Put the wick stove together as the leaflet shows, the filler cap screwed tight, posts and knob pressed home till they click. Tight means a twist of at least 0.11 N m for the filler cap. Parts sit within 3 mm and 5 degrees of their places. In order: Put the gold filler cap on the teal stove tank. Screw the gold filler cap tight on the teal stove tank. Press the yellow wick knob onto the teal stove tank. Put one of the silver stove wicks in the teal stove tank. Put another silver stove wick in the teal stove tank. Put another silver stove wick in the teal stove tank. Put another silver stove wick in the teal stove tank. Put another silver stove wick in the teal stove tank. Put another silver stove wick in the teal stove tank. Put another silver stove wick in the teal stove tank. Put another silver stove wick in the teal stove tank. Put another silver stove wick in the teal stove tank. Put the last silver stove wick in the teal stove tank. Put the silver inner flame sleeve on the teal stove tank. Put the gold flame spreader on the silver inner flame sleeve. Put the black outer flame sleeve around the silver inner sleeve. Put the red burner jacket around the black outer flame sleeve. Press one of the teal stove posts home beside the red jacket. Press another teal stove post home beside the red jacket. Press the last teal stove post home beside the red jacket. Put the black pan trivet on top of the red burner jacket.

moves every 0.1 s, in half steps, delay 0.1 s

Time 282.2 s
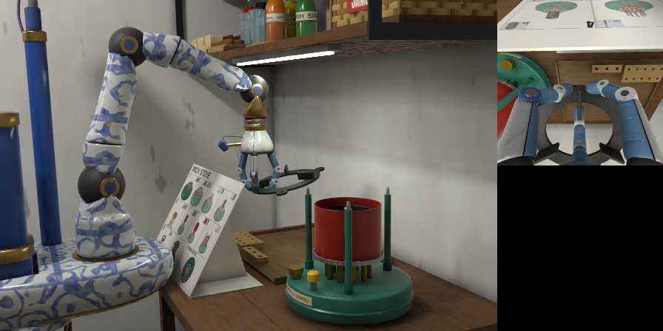C509 R505572608501600500516499599035t500479644i519508644m469516647e428482595

R519462395505500486500
R523466394503500486500
R527468394503502486500
R529472396503502486500t499504498i487504496m523488489
R533478396503500488500
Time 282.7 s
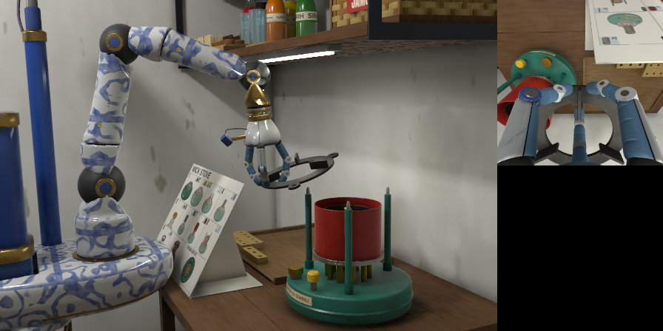C509 R512564580510599504516494599035t500479644i519508644m469516647e427482589

R539484397503500490500
R544492399503502490500
R550498404503502490500
R557504420
R563510447500500494500e577532496
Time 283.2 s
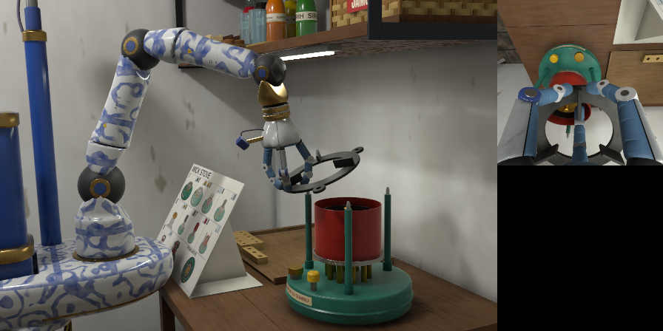C509 R524564555515599507516491598035t500478644i519508644m470516647e443487586

R560512477t499504499i488504496m523489490e562530499
R552506502e542522501
R533500511e522512500
Re504502500
R502496504
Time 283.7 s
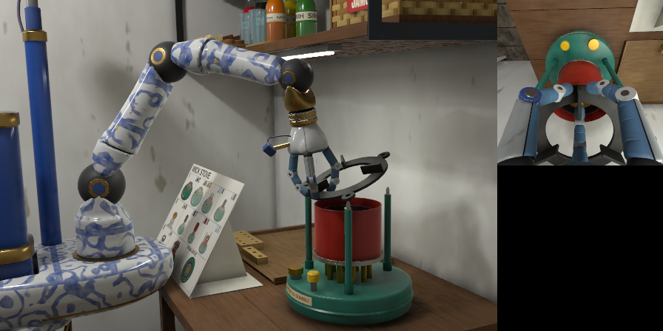C509 R536567553515599506516491598035t500479644i519508644m470517647e455493587

R498494502500500494500
hold
hold
R498494500
R494494500
R494498500
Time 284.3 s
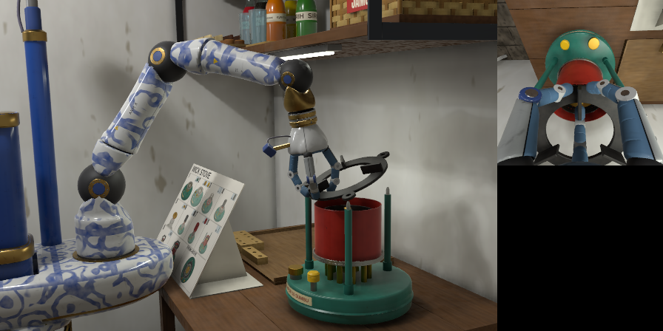C509 R535567553516599506516492598035t500479644i519508644m470517647e454492587

R498502500
R500504500
R498504500
R498504500t499503499i487505497
R500504500
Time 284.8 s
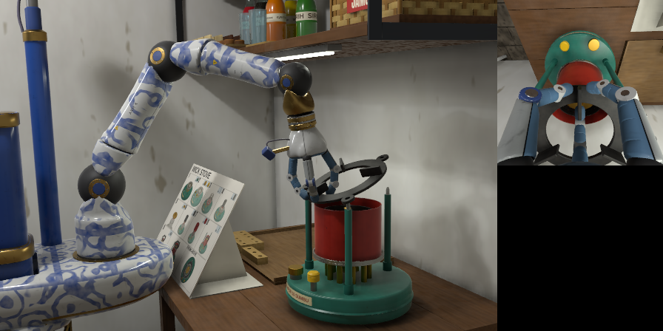C509 R535569553516599506516492598035t500479644i519508644m470517647e454492587

R500504500500502504500
R500502502495502512500
R502500502495500518500
R502498502495500518500
R502498500495500518500
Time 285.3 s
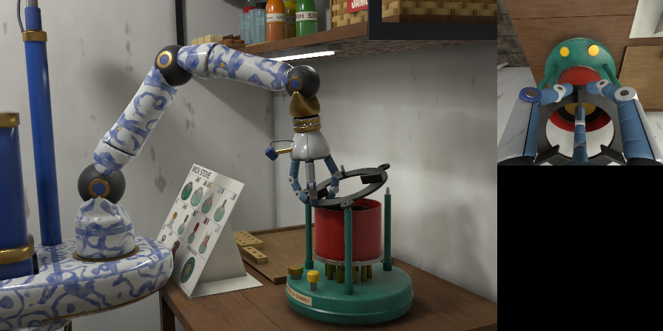C509 R535570553505600502517497599034t500479644i519508645m471517647e461497588

R502496502493500515500t499503499i487505496
R502496502493500515500t499503499
R504496502495500516500t499503499
R504496500495500516500t499503499
R502498500495500512500t499503499
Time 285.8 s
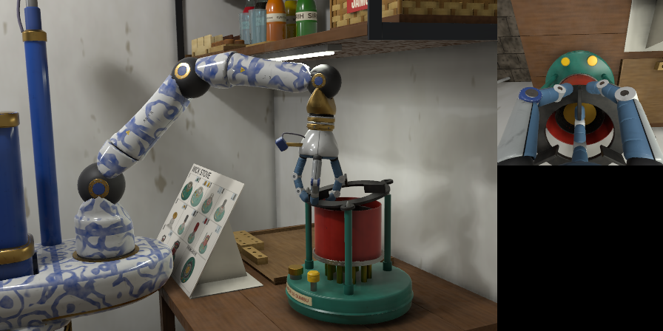C509 R535570553486599495516507598034t500479644i519508644m471516646e470505588

R502498502495500510500t499503499
R502498500497502508500t499503499
Rt499503499
Rt499503499
Rt499503499
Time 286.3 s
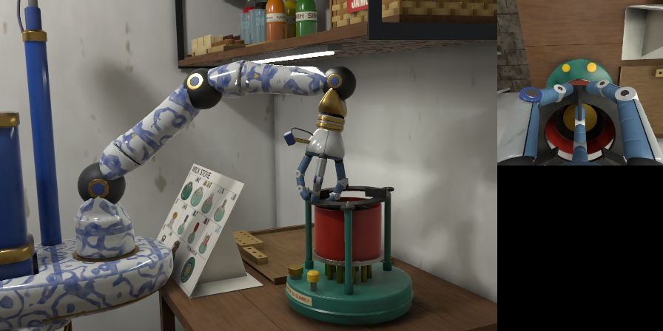C509 R535570553477597492516512598033t500479644i519508644m472516646e474509588

Rt499502499
Rt499503499
R500498500500500498500t499503499
R502496500500500502500t499503499
R502494502498500502500t499503499i487504496
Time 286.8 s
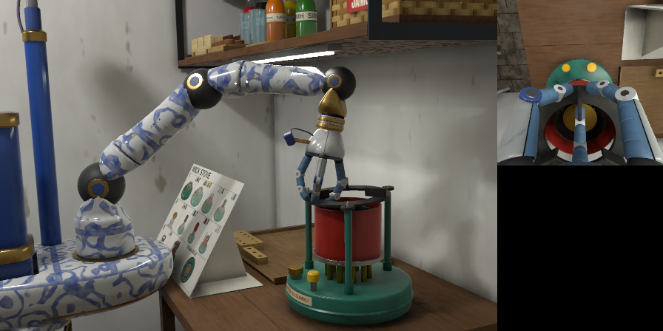C509 R535570553477597492516512598033t500479644i519508644m472516646e475510588

R502494502498500502500t499503499
Rt499503499
R500494500t499503499
Rt499503499
Rt499503499
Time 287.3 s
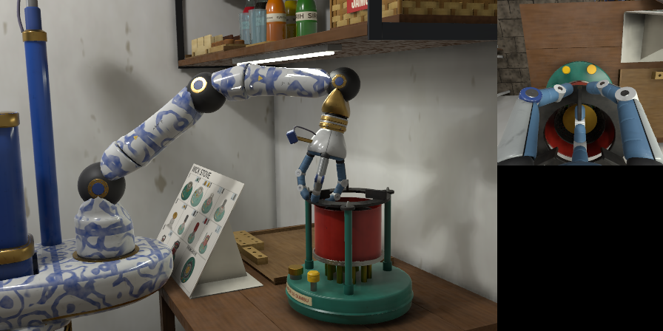C509 R535570553473596490515514598033t500479644i519508644m472516646e476511588

R500500500500500500500t499502499i493499497m516492494
Rt500501499i497501499m506497498
R502498500t500499500i501500500m499500500
R502500500t500499500i501501500m499501500
R504500500t500498501i502502501m499501500
Rt500497501i503502501m499501500
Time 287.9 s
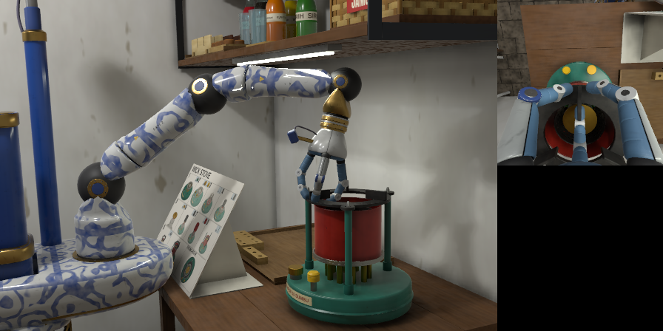C509 R536570554473596490515515598036t500478643i520508644m470517646e476512587

R502500500t500491501i508506501m496503500
R502500500t500481502i516512502m490506500
R502500500500500498500t500473502i517513502m486508500
R502502494499500492500t500477501i517512501m485509500
R499506484499500484500t500483500i516510500m485509500
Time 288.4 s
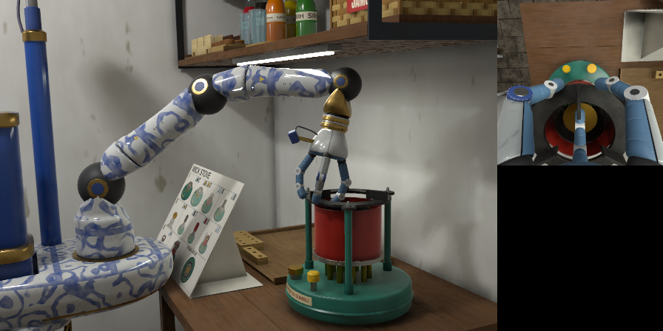C509 R537570554474596490515514598074t500454646i536520646m458524647e476511588

R492506475498498476500t500491500m491506500
R486502473499498468500i507504500m496502500
R478492476499498464500m501500500
R474482480499498464500m502499500
R471474484501498464500
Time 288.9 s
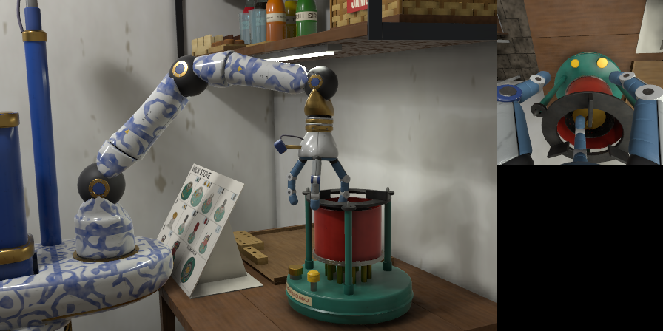C509 R534570547500599489517511598101t500442646i550529647m448530647e459496589

R469472487503498466500
R467468489505498466500
R464466493507498466500
R458464495511498467500
R448460494515496469500
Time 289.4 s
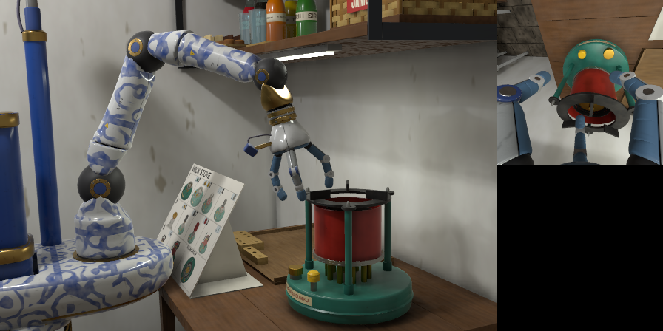C509 R526562545531595494517501598100t500442646i550529647m449529647e434484586

R434458495522496480500
R424460494527494490500
R430470492524494500500
R443482489516496505500
R467492491507498507500
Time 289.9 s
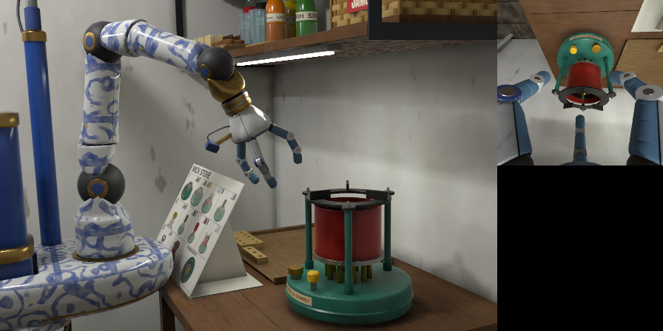C509 R510553543543589513513480597100t500442646i550529647m449529647e417481582

hold
hold
hold
hold
hold
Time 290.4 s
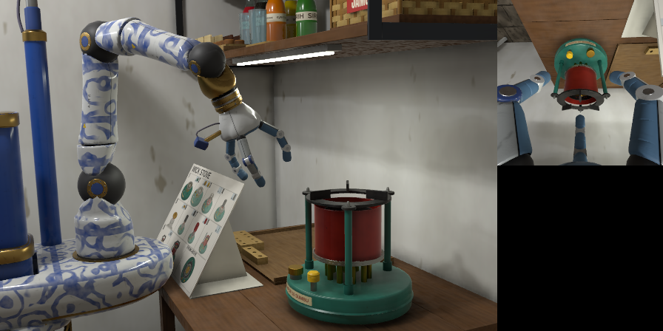C509 R507552543541590515513478597100t500442646i550529647m449529647e417481582

hold
hold
hold
hold
hold
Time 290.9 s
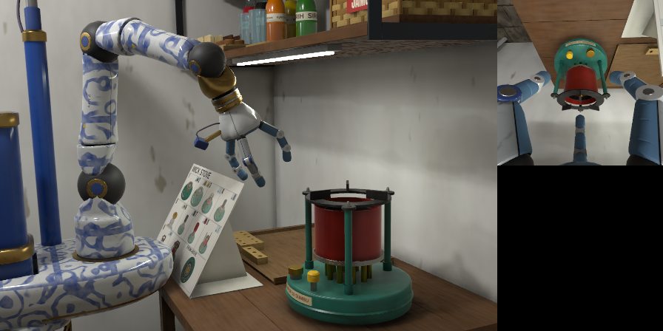C509 R507552543541590515513478597100t500442646i550529647m449529647e417481582

hold
hold
hold
hold
hold
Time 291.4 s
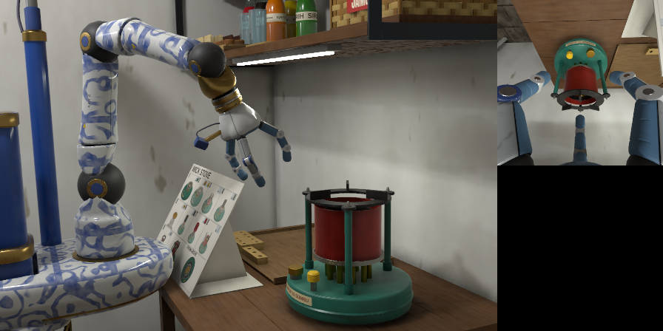C509 R507552543541590515513478597100t500442646i550529647m449529647e417481582

done
